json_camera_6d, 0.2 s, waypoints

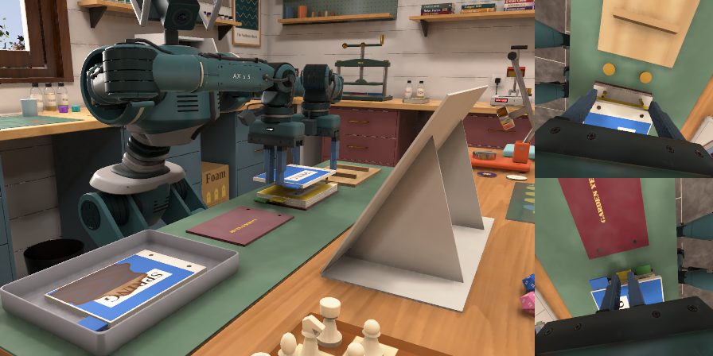R 16 1 951, -3 98 22, -85 -13 51, 14. L 117 -36 1110, 1 96 26, 85 13 -50, 90. Base. Camera 291, 1 -97 -23
{"right": {"position": [0.016, 0.001, 0.951], "rotation": [-0.524, 0.171, -0.834, -0.852, -0.134, 0.507], "gripper": 0.014}, "left": {"position": [0.117, -0.036, 1.110], "rotation": [0.520, -0.228, 0.823, 0.854, 0.132, -0.503], "gripper": 0.090}, "base": [0.000, 0.000, 0.000]}

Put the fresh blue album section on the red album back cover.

{"right": {"position": [0.019, -0.001, 0.959], "rotation": [-0.520, 0.197, -0.831, -0.854, -0.134, 0.503], "gripper": 0.014}, "left": {"position": [0.114, -0.036, 1.105], "rotation": [0.518, -0.201, 0.831, 0.855, 0.126, -0.503], "gripper": 0.090}, "base": [0.000, 0.000, 0.000]}
